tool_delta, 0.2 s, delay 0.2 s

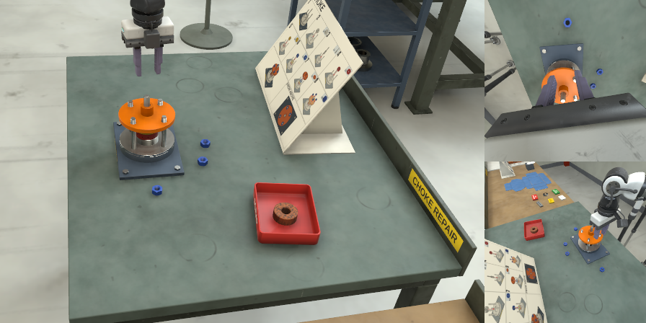R -155 715 1215, 0 100 -1, 92 0 38, 36. Base. Camera 896, 6 62 78, 100 -10 0

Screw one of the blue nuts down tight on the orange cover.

R577524555500500431500 B500500500
